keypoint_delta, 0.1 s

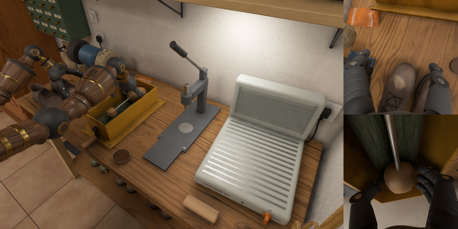R -207 638 869, 15 90 41, -80 -13 58, 71, tips 0 -45 145, 23 42 147, 0 43 147, -23 44 147. L -521 624 930, 55 84 4, -34 27 -90, 126, tips 0 76 145, 23 -74 147, 0 -74 147, -23 -74 147. Camera 1550, -2 67 74, 100 3 0

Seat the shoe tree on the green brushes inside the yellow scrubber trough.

R500501500491498506507500495t500505500i500495500m500495500r500495500 L500500500
